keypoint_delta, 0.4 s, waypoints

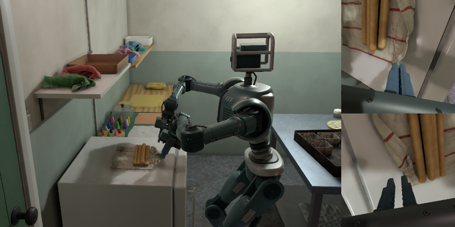R -50 707 1652, -25 97 0, -97 -25 -2, 14. L -38 704 1461, -44 90 3, 90 44 -6, 2. Base. Camera 773, 0 32 95, 100 0 0

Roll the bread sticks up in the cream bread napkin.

R446508495582499503541517501 L500500500496498500504502500 B500500500
